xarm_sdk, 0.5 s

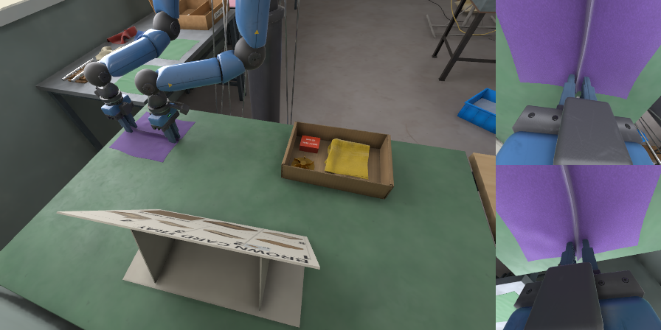R 506 -102 14, 0 0 -100, 88 47 0, 17. L 408 81 14, 0 0 -100, -88 -47 0, 16. Base. Camera 564 770 578, -36 -53 -76, -76 64 -9
right.set_servo_cartesian([505.8, -102.3, 13.6, 180.0, 0.0, 117.8])
right.set_gripper_position(157)
left.set_servo_cartesian([408.1, 80.7, 13.5, 180.0, 0.3, -62.1])
left.set_gripper_position(145)
base.move(0.0, 0.0, 0.0)

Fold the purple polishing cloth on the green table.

right.set_servo_cartesian([506.1, -102.3, 9.3, 180.2, -0.1, 117.8])
right.set_gripper_position(88)
left.set_servo_cartesian([408.3, 81.6, 10.3, 180.0, 0.2, -62.1])
left.set_gripper_position(100)
base.move(0.1, -0.2, 0.0)
